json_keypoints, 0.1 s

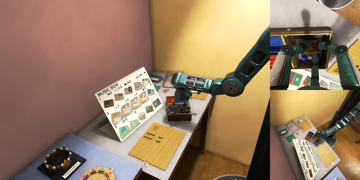R 276 -355 52, 0 0 -100, 79 62 0, 26, tips 0 -20 152, 17 10 152, -21 12 152. Base. Camera 727 496 734, -17 -86 -48, -96 25 -10
{"arm": {"points": [276.4, -354.5, 172.2, 258.0, -369.2, 52.3, 294.1, -341.0, 52.1], "thumb": [0.0, -19.8, 152.1], "index": [16.7, 9.6, 152.1], "middle": [-21.3, 12.3, 152.3]}, "base": [0.0, 0.0, 0.000]}

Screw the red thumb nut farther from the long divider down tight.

{"arm": {"points": [276.6, -355.2, 172.0, 261.6, -371.1, 52.1, 290.2, -340.3, 51.9], "thumb": [0.0, -19.0, 152.1], "index": [16.2, 9.9, 152.2], "middle": [-18.1, 10.2, 152.4]}, "base": [-0.2, 0.0, 0.000]}
